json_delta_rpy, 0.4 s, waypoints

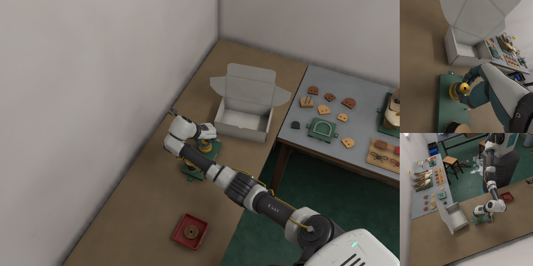R 465 -592 890, 0 0 -100, -63 -78 0, 30, tips 15 24 124, 24 69 125, 6 68 125, -10 43 56, -22 42 51. Base. Camera 204 145 2051, 21 -54 -82, -95 -30 -4

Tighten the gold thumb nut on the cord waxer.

{"arm": {"position": {"x": -1.8, "y": -1.4, "z": -1.3}, "rotation": {"roll": 0.2, "pitch": -0.1, "yaw": 43.9}, "grip": 0.39, "thumb": {"thumb_x": 0.0, "thumb_y": -3.3, "thumb_z": 0.0}, "index": {"index_x": 0.1, "index_y": 4.1, "index_z": 0.0}, "middle": {"middle_x": 0.0, "middle_y": 4.6, "middle_z": 0.1}, "ring": {"ring_x": 0.1, "ring_y": -2.0, "ring_z": 7.1}, "little": {"little_x": 0.8, "little_y": -2.0, "little_z": 6.0}}, "base": {"forward": 0.0, "left": -0.1, "turn_left": 0.0}}
